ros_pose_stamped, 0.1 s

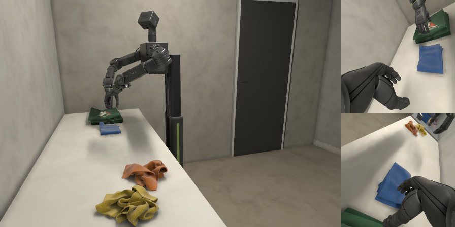R 396 -91 972, -5 -31 -95, 14 94 -31, 70, tips 13 -2 105, 17 81 105, 3 80 105, -11 82 102, -24 81 89. L 400 290 1052, 0 0 -100, -76 64 0, 43, tips 13 -11 105, 18 -67 106, 3 -68 105, -10 -68 102, -23 -70 92. Base. Camera 478 1874 1372, -28 -93 -24, -96 29 -2
right_pose: {position: {x: 0.3964, y: -0.0910, z: 0.9718}, orientation: {x: -0.072, y: -0.985, z: 0.158, w: 0.014}}
right_gripper: {position: 0.0699}
right_thumb: {thumb_x: 0.0128, thumb_y: -0.0020, thumb_z: 0.1047}
right_index: {index_x: 0.0173, index_y: 0.0806, index_z: 0.1053}
right_middle: {middle_x: 0.0033, middle_y: 0.0804, middle_z: 0.1052}
right_ring: {ring_x: -0.0109, ring_y: 0.0816, ring_z: 0.1018}
right_little: {little_x: -0.0236, little_y: 0.0812, little_z: 0.0893}
left_pose: {position: {x: 0.4003, y: 0.2901, z: 1.0520}, orientation: {x: -0.422, y: 0.907, z: 0.000, w: 0.000}}
left_gripper: {position: 0.0435}
left_thumb: {thumb_x: 0.0127, thumb_y: -0.0114, thumb_z: 0.1046}
left_index: {index_x: 0.0177, index_y: -0.0672, index_z: 0.1056}
left_middle: {middle_x: 0.0034, middle_y: -0.0678, middle_z: 0.1052}
left_ring: {ring_x: -0.0102, ring_y: -0.0677, ring_z: 0.1019}
left_little: {little_x: -0.0230, little_y: -0.0695, little_z: 0.0916}
base: {forward: 0.0000, left: 0.0000, turn_left: 0.000}

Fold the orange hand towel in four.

right_pose: {position: {x: 0.3965, y: -0.0920, z: 0.9716}, orientation: {x: -0.072, y: -0.985, z: 0.158, w: 0.014}}
right_gripper: {position: 0.0701}
right_thumb: {thumb_x: 0.0130, thumb_y: -0.0024, thumb_z: 0.1046}
right_index: {index_x: 0.0173, index_y: 0.0807, index_z: 0.1053}
right_ring: {ring_x: -0.0110, ring_y: 0.0814, ring_z: 0.1019}
right_little: {little_x: -0.0238, little_y: 0.0822, little_z: 0.0888}
left_pose: {position: {x: 0.4003, y: 0.2890, z: 1.0522}, orientation: {x: -0.422, y: 0.907, z: 0.000, w: 0.000}}
left_gripper: {position: 0.0434}
left_thumb: {thumb_x: 0.0128, thumb_y: -0.0117, thumb_z: 0.1046}
left_index: {index_x: 0.0177, index_y: -0.0670, index_z: 0.1057}
left_middle: {middle_x: 0.0034, middle_y: -0.0672, middle_z: 0.1052}
left_ring: {ring_x: -0.0102, ring_y: -0.0679, ring_z: 0.1019}
left_little: {little_x: -0.0229, little_y: -0.0693, little_z: 0.0916}
base: {forward: -0.0001, left: 0.0043, turn_left: 0.000}
